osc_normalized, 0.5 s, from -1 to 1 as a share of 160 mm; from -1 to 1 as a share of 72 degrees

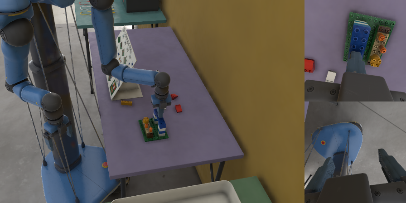R 227 -232 927, 0 0 -100, 0 -100 0, 94. L 423 247 866, 0 1 -100, -61 -80 -1, 0. Base. Camera 1092 -748 1969, -45 62 -65, 79 62 4

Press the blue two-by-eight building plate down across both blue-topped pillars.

[0.000, 0.000, 0.000, 0.000, 0.000, 0.000, -1.00, 0.001, 0.002, 0.051, 0.000, 0.000, 0.000, 1.00, 0.000, 0.000, 0.000]
